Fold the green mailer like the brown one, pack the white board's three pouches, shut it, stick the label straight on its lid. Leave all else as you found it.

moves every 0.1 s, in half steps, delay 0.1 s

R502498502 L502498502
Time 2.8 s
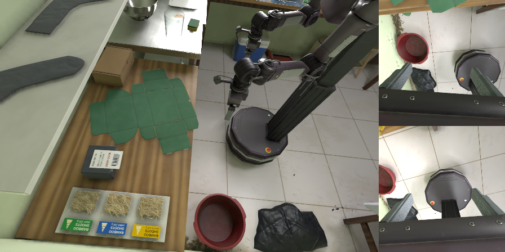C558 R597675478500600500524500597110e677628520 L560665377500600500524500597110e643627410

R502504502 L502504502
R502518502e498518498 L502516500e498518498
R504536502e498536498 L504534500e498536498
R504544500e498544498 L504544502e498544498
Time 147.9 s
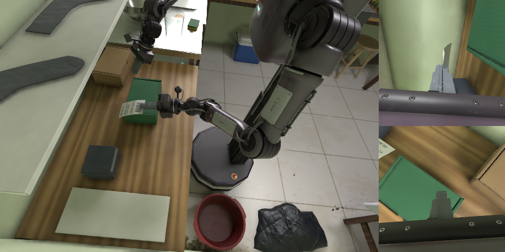C558 R450666422461587469439500579000e523582499 L466665381402517504517598500000e565622316

L520512600e488530578
L518522598500500504500e488530592
L514532594500500510500e492526608
L512538584500500512500
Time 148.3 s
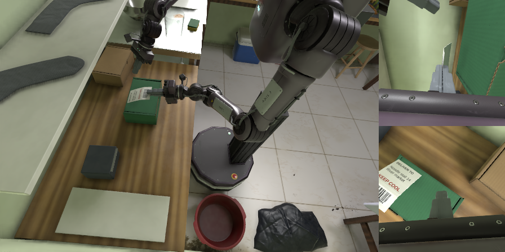C558 R450666422461587469439500579000e523582499 L469670399401515504515599499000e563628335

L508526550500500510500
L504508514
L502500496
hold
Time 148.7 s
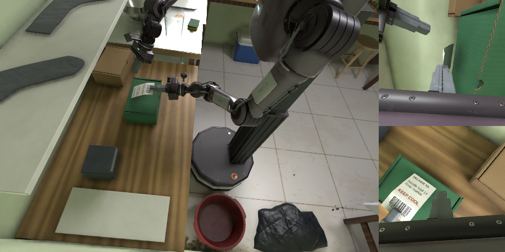C558 R450666422461587469439500579000e523582499 L470673406401510504510599499000e564629345

hold
hold
L502498498
L502498496
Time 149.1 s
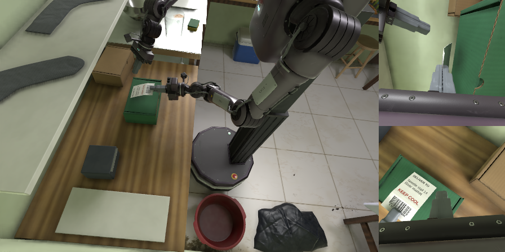C558 R450666422461587469439500579000e523582499 L470674406401510504510599499000e564629345

hold
hold
hold
R502510476 L502514498500500496500
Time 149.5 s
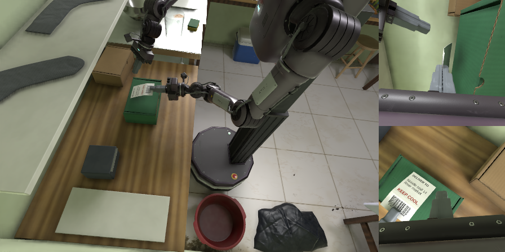C558 R450666422460587469439500579000e523582499 L470674405401511504511599499000e564629344

R502524454 L502530496500500494500
R502530444 L502532496502498496500
R500528444 L504526498
R502528446e484514448 L506522500500500498500
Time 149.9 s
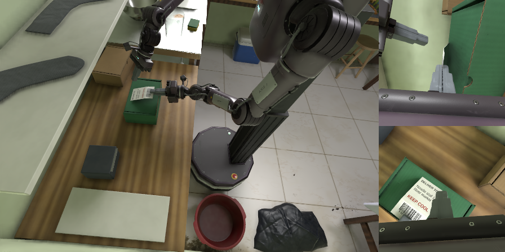C558 R449672411461587469439500579000e520586490 L470680405401513503513599500000e565630348

R504532450 L506520498
R502544468 L506510498
R502558490
R502548502
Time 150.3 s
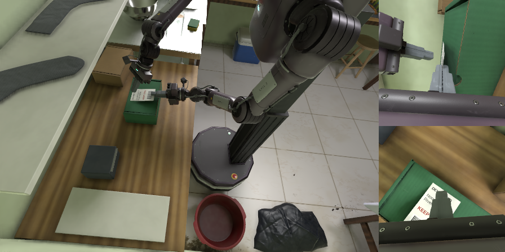C558 R449683404461587469439500579000e519591481 L471683405401514503514599500000e565630349

R504530502 L500498500500500500510
R502512500
L502496500
L502496500
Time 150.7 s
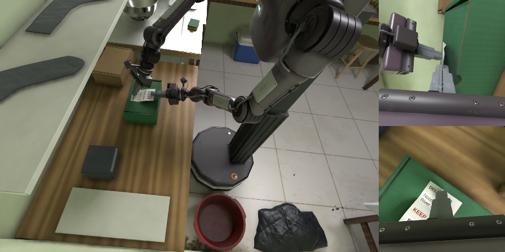C558 R449685404460586469439500579000e519592480 L470682405401514503514599500010e565630349

L500496500
L502496500
L504496500
L518496500
